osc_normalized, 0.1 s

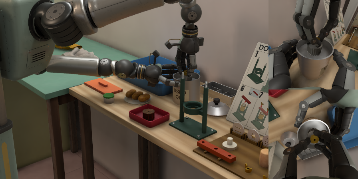R 554 -414 979, 5 6 -100, 57 82 8, 19, tips 0 -15 144, 23 10 144, 0 22 147, -23 10 144. L 551 -392 944, 41 -90 -13, -91 -42 -1, 101, tips 0 63 144, 23 -52 146, 0 -55 146, -23 -54 146. Base. Camera -899 -1193 1584, 75 54 -38, 57 -82 -2

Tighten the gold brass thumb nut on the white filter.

[-0.001, 0.006, -0.001, 0.006, -0.001, -0.343, 0.92, 0.000, 0.000, 0.000, 0.000, 0.000, 0.000, 0.000, 0.000, 0.000, 0.000, 0.000, 0.000, 0.000, 0.000, 0.000, 0.000, 0.000, 0.000, -0.36, 0.000, 0.000, 0.000, 0.000, 0.000, 0.000, 0.000, 0.000, 0.000, 0.000, 0.000, 0.000, 0.000, 0.000, 0.000]
